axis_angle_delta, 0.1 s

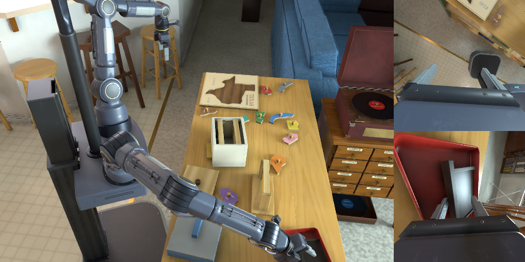R 592 -652 42, 67 -14 -73, 72 -15 68, 56. L 381 459 295, 0 0 -100, 0 -100 0, 110. Base. Camera 49 -1127 1145, 23 72 -65, 95 -31 0

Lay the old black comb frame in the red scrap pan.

right position: -1.3 0.3 1.7; rotation: 0.22 -0.70 -0.68 0.1
left position: 0.0 0.0 0.0; rotation: -0.51 -0.86 -0.04 0.1
base: 0.0 0.0 0.0
